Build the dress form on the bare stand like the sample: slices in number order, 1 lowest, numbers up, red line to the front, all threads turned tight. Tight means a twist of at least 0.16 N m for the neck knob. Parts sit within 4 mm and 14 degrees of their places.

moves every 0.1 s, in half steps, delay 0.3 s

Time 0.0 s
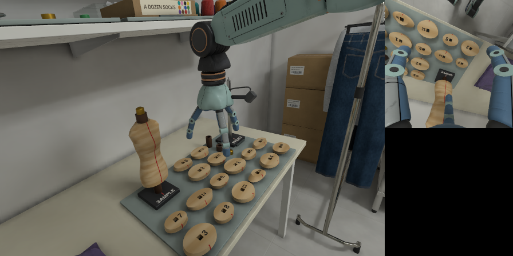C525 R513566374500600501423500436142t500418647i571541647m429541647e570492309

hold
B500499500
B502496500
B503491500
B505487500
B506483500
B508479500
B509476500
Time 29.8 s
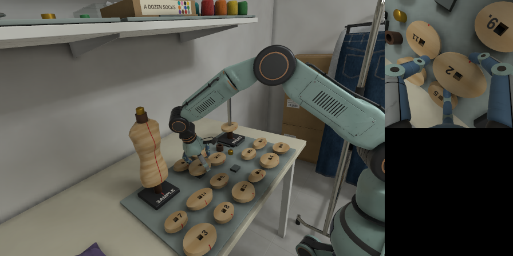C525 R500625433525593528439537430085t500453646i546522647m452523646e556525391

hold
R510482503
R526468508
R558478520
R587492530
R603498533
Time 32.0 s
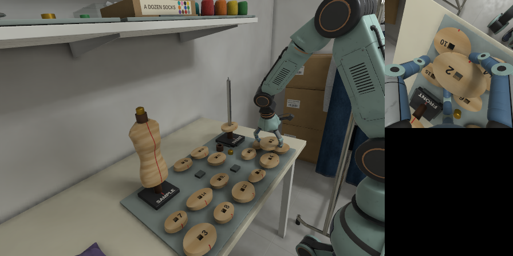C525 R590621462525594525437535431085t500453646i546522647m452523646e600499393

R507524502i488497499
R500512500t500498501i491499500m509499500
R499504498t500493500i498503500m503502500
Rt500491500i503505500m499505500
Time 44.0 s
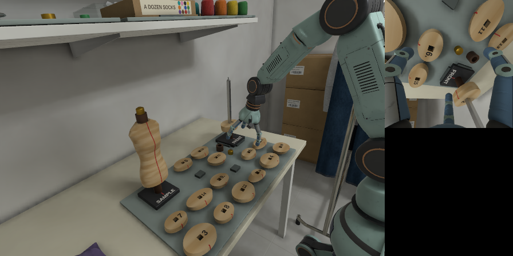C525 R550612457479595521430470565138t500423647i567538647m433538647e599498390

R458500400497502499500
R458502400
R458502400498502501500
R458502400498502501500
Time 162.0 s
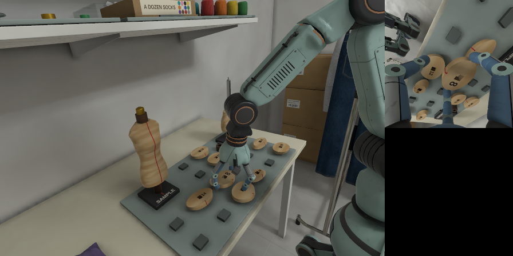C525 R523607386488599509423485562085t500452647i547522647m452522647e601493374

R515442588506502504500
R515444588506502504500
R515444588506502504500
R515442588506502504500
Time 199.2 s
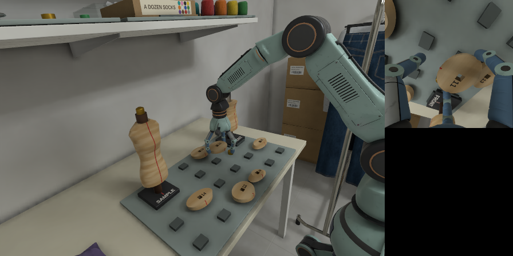C525 R524612449499600501427498568102t500444648i555527647m446526647e582508398

R517408547510498511500
R518408545510500511500
R519408546510500511500
R519408546510498511500
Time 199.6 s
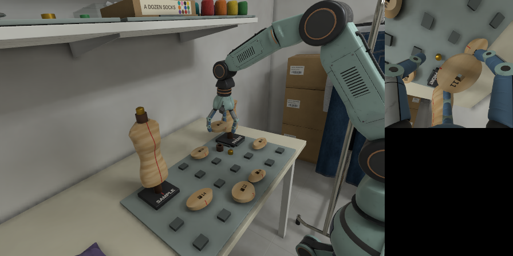C525 R528591459490599508427487567102t500444648i555527647m446526647e590502394

R516408545510498511500
R516406545510500511500
R516410545510500511500
R519408548510500511500
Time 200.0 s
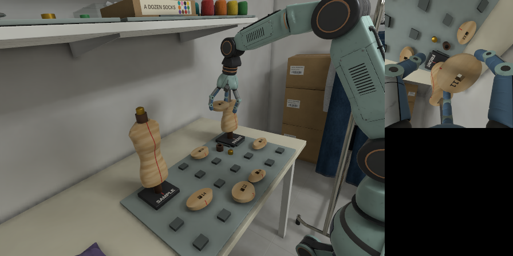C525 R532570469481597516428476565102t500444648i555527647m446526647e596499391

R520414550510498511500
R522434562510498509500
R526456573506500506500
R528478579504500505500
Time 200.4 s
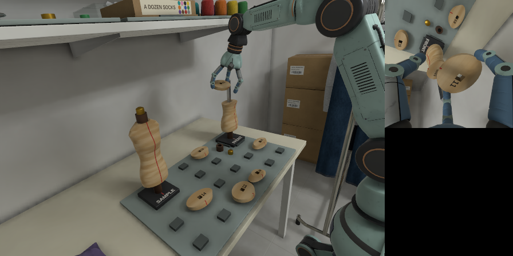C525 R536550479473594523430465562102t500444648i555527647m446526647e598499392

R527498575503500503500
R517514553
R506526530
R497526514
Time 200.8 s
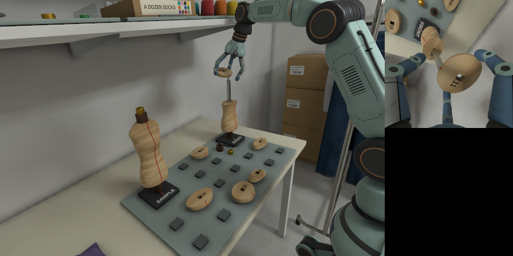C525 R541544494470592525431460560102t500444648i555527647m446526647e597503400

R494518506
R497512503
R501502497
R509490490497500499500
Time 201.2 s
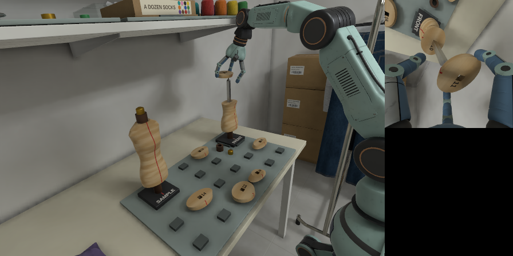C525 R542549501470592526431460560102t500444648i555527647m446525647e596507407

R517484483496500495500i486497500
R521486482495500493500
R521492482494500494500
R513498489
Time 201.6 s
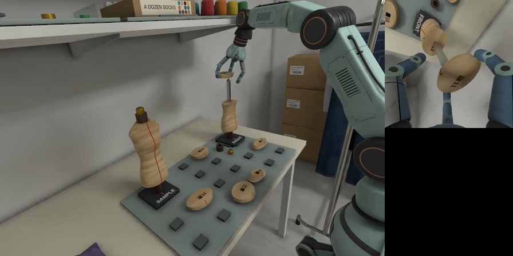C525 R544548499471592525430462561102t500444648i555527647m446525647e597506405

hold
R500500500499500498500
R500500500
hold
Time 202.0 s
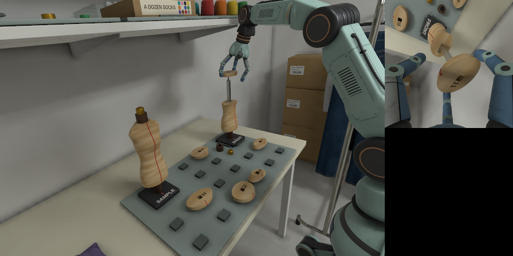C525 R547547496473594522430465562102t500444648i555526647m446525647e598505404

hold
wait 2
R498512501
R498524501502502499500
R498532501
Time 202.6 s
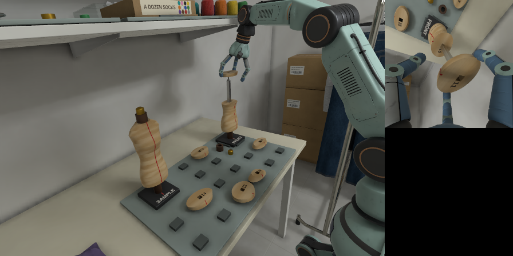C525 R547547496474594522429466562102t500444648i555526647m446525647e597505405

R499536498
R499542498
R500548500
R500570500
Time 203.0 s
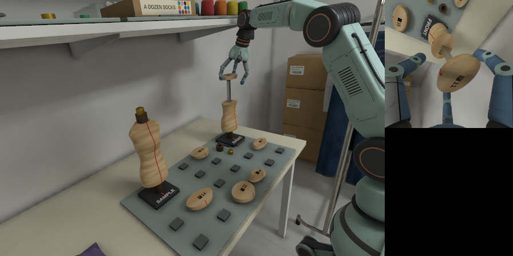C525 R547553496475594523430466562102t500444648i555526647m446525647e597504403

R500586500
R500586500
R500574500i488497500m513496500
R500552500t500497500i492499501m508499501
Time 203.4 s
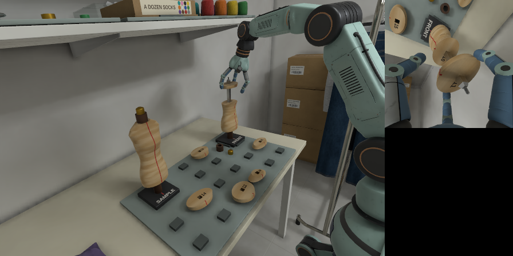C525 R547566496475594523430466562101t500444648i555526647m446525647e597504403

R500532500t500490499i501505501m498505501
R499514498t500485499i507508500m492509500
R500504500t500488499i508509500m492509500
Ri506507499m495507499
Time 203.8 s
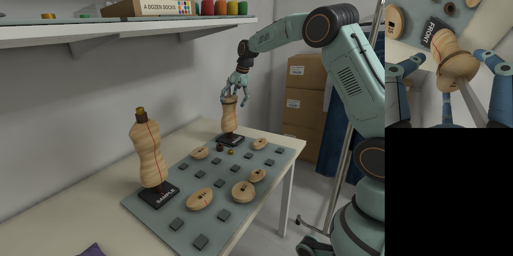C525 R546580496475594523430466562102t500444648i555525647m446524647e597505404

Ri502503499
hold
hold
R506498494t500499500
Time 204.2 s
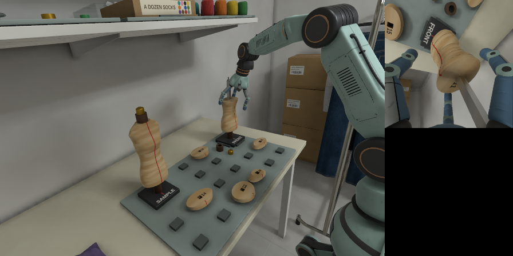C525 R546582496475594523430466562126t500429647i562535647m438534647e597505404

R514496486
R532494465497500499500
R547494443497498497500
R544500421496498495500
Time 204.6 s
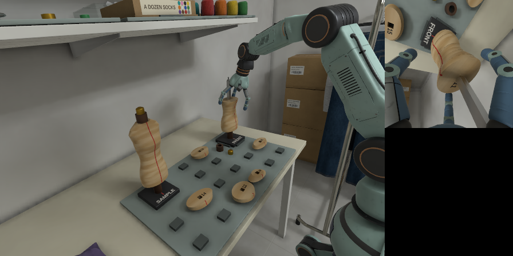C525 R547581495475594523430466562128t500428647i562536646m438536646e597504403

R530510406496498495500
R510522397495498493500
R493528398494498494500
R483532400494496494500
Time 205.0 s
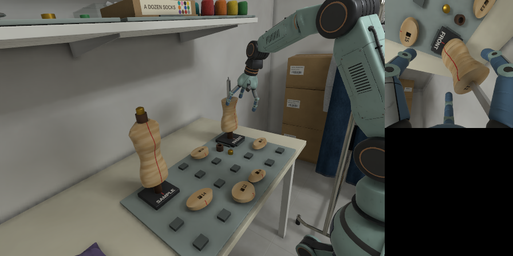C525 R556581481477595521428468562128t500428647i562536646m438536646e603496389

R481534399494496494500
R481534399494498496500
R481532399496498495500
R481532400496496495500
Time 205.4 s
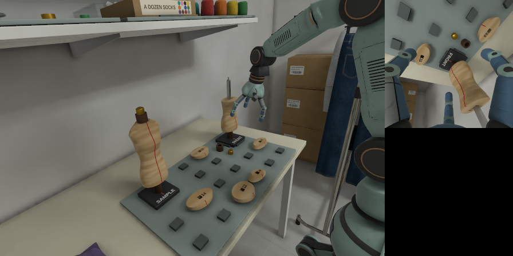C525 R554588459480596518426474562128t500428647i562536646m438536646e607493378

R481534400494496494500
R481534400494498494500
R481536400494498496500
R482540402494496496500
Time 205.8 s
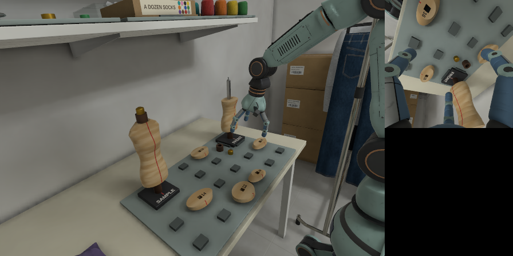C525 R550595436484598515424478561128t500428647i562536646m438536646e611491372

R483546404494496496500
R482554407494498496500
R483558411494498496500
R485560416494498496500
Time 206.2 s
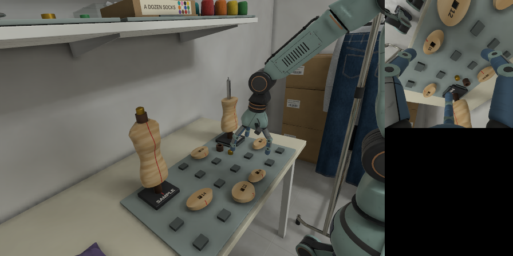C525 R546604414487599511422483560128t500428647i562536646m438536646e613491371

R486558426495498498500
R489548445495498498500
R492530467
R498514484
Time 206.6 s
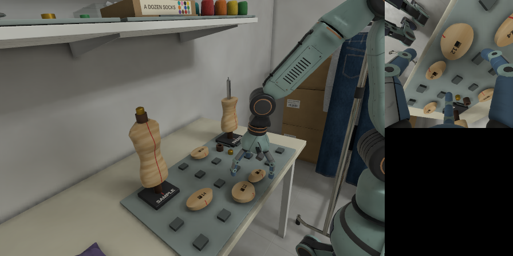C525 R543617395491599508420488559128t500428647i562536646m438536646e605492375

R501504496
hold
hold
R500514500
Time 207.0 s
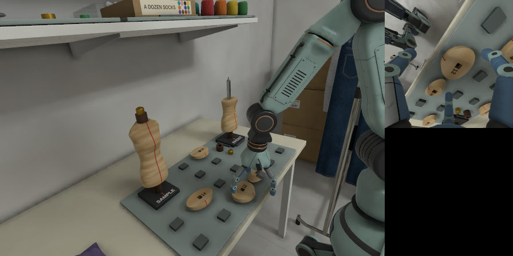C525 R541623388492599506420489559128t500428647i562536646m438536646e601493375

R499530498
R499538498
R500538500500498500500
R500532500
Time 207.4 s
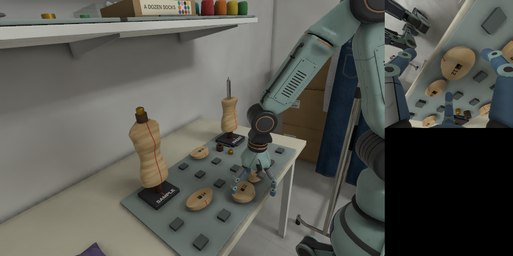C525 R541625388491599506420490559128t500428647i562536646m438536646e598494376

R500524500t500506500i494497500m505497500
R502514499t500513500i489494500m511494500
R502506499i489494500m511494500
R500502500i499500500m500500501
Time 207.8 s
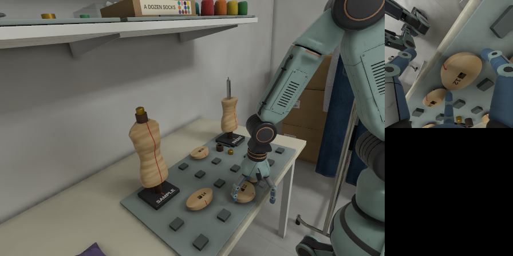C525 R541632388492599506419490558128t500428647i562536646m438536646e591497378

Rt500504500m499502501
R500502500t500498500i496499501m504499501
Rt500496500i491495501m510495500
R500500500t500500501i486493501m514492501
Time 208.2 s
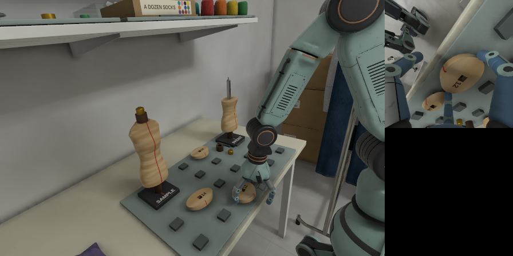C525 R541634388491599506419490558112t500440647i557532646m442532647e590497378

R500498500t500503501i484492501m515493501
R500496500t500504501m515494501
R500494500
R500486500t500501500
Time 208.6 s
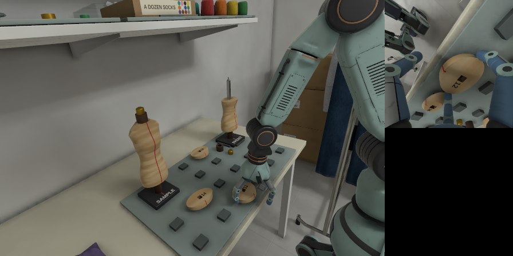C525 R541634388491599506419490558109t500439647i556529646m443529647e590497378

R500480500
R500478500
R500478500
R500486500
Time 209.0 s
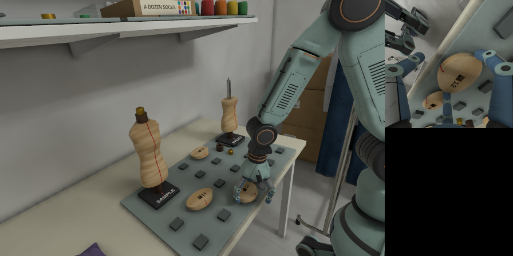C525 R541632388491599506419490558105t500442648i555526647m443527647e592496378

hold
hold
hold
hold
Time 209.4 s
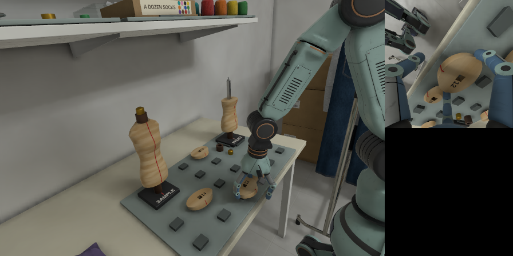C525 R542628388491599506419490558105t500442648i555526647m443527647e596495377

R499478503
R499454509
R500436530501502502500
R501430555504502505500
R500428572505502507500
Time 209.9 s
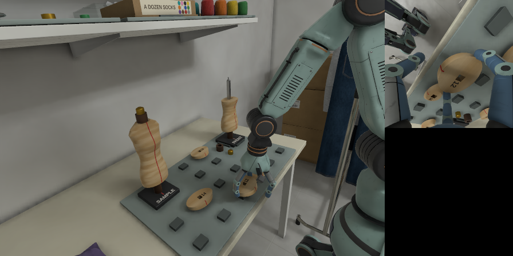C525 R541623389491599506419490558105t500442648i555526647m443527647e600493376

R500432578506502504500
R501434580506502504500
R501436580506502506500
R501436580506502506500
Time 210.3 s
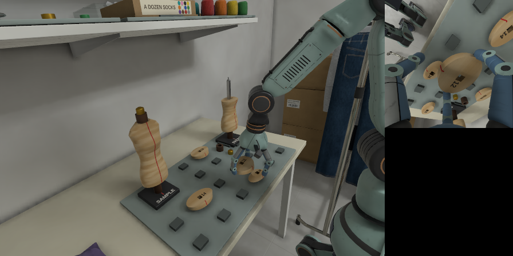C525 R542608403487599509421485559105t500442648i555526647m443527647e611491372

R499436581506502506500
R499436581506502506500
R501434580506502506500
R501434580506502506500
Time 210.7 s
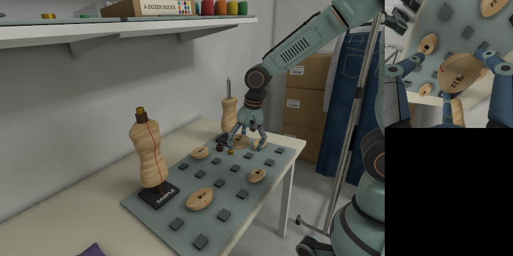C525 R542593421483598513423479560105t500442648i555526647m443527647e614490370

R501436580504502505500
R499438581504502505500
R499438581506502506500
R501436580506502506500
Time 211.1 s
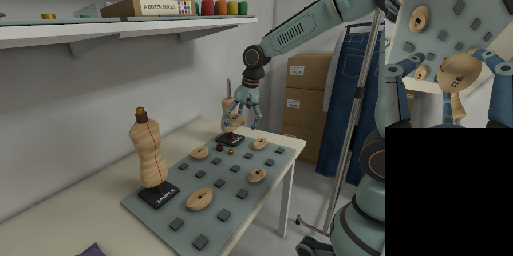C525 R542579439479596516424473560105t500442648i555526647m443527647e613491370

R500436578506502506500
R499434581506502506500
R500436583506502506500
R501438580506502506500
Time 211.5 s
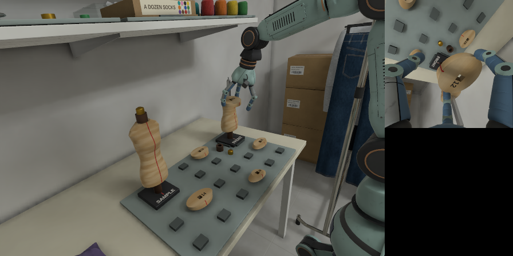C525 R542566455475595519426468560105t500442648i555526647m443527647e609491374

R501438580506502506500
R501450585505502507500
R499464587504502505500
R501482587503502503500
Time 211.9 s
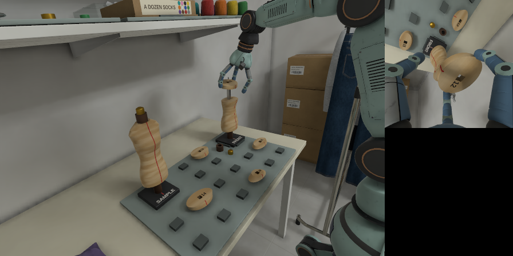C525 R542550475471593524429462559105t500442648i555526647m443527647e603495385

R500494583503502503500
R500508566
R500518547503500501500
R496522525
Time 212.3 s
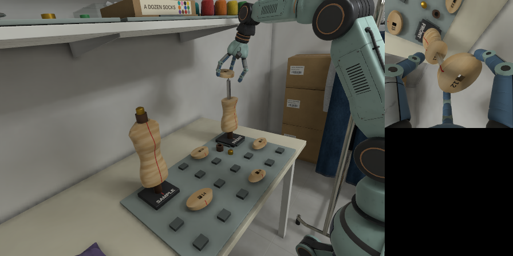C525 R542545494468591526431459559105t500442648i555526647m443527647e598502400

R493520511
R496510501
R501502497
R507492495
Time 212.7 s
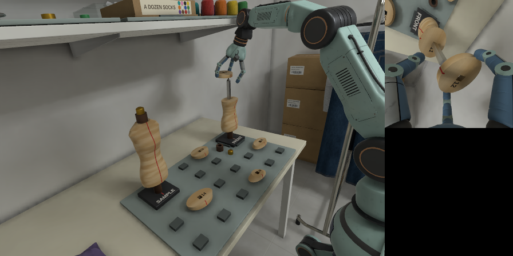C525 R542549501468591526431459559105t500442648i555526647m443527647e596506406

R510484492497500497500
R517486483493500492500
R522494479492500488500
R519496483493500492500
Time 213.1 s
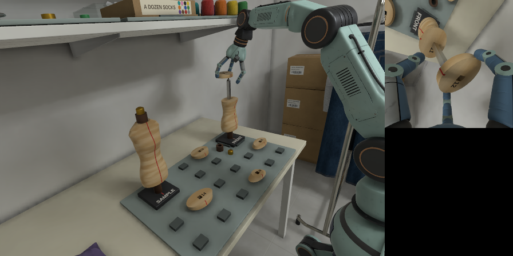C525 R543548500469591526430460559105t500442648i555526647m443527647e597506406

R511498490496500495500
R507500495
hold
hold
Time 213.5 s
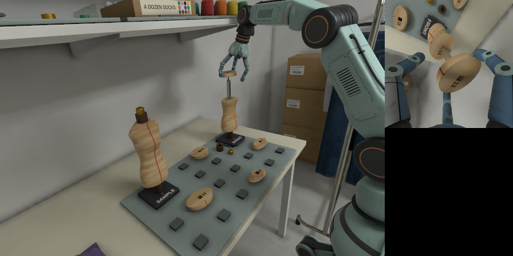C525 R547547496475594521428467561105t500442648i555526647m443527647e597505405

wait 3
R500510500
R499522498
R499530498
R500534500
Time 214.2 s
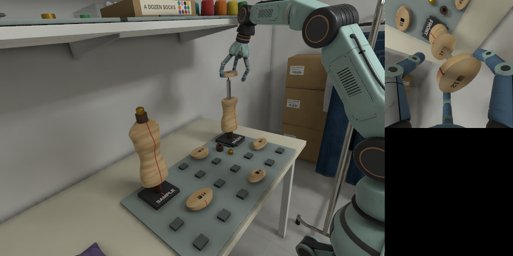C525 R547547496475594521428467561105t500442648i555526647m443527647e597505405

R500536500
R500542500
R500560500
R500576500
